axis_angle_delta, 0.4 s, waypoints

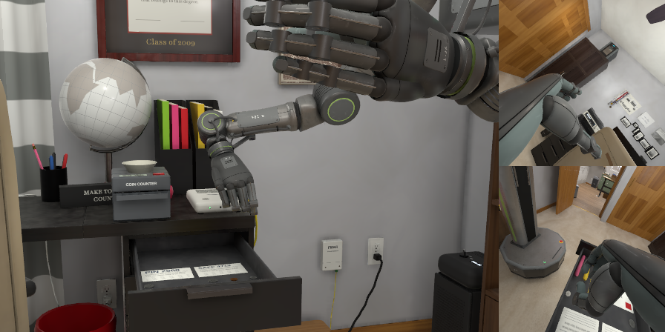R 464 -433 160, -26 -1 -97, -1 100 -1, 9, tips 21 36 128, 21 75 129, 7 51 88, -12 48 79, -26 47 71. L 627 325 540, 86 -51 8, -50 -86 -14, 114, tips 18 13 147, 25 -124 148, 5 -124 149, -15 -125 145, -33 -123 122. Camera 787 824 482, -24 -96 -15, -97 25 0

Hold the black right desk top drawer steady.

right position: 0.0 0.0 -7.3; thumb: 0.0 0.0 0.0; index: 0.0 0.0 0.0; middle: 0.0 0.0 0.1; ring: 0.0 0.0 0.0; little: 0.0 0.1 0.0
left position: 0.0 0.0 -7.4; rotation: -0.55 -0.80 -0.24 0.1
